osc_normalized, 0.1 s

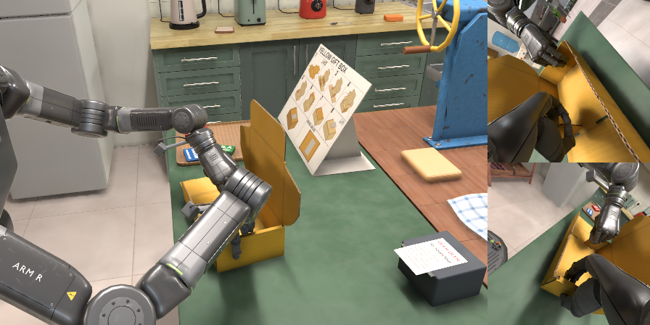R 484 -57 46, 3 -6 -100, 0 100 -6, 17, tips 15 32 123, 23 62 125, 6 65 125, -10 41 57, -21 39 59. L 515 151 38, 29 5 -96, -21 98 -1, 0, tips 16 -38 107, 19 -52 107, 7 -45 62, -10 -43 56, -22 -42 50. Base. Camera 331 -808 688, 20 85 -49, 97 -25 -3

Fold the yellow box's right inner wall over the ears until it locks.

[0.000, 0.000, 0.000, 0.000, 0.000, 0.000, 1.00, 0.000, 0.000, 0.000, 0.000, 0.000, 0.000, 0.000, 0.000, 0.000, 0.000, 0.001, -0.014, 0.000, 0.000, 0.000, 0.000, 0.000, 0.000, 0.000, 0.000, 0.000, 0.99, 0.000, 0.000, 0.000, 0.000, 0.000, 0.000, 0.000, 0.000, 0.000, 0.000, 0.000, 0.000, 0.000, 0.000, 0.000, 0.000, 0.000, 0.000]
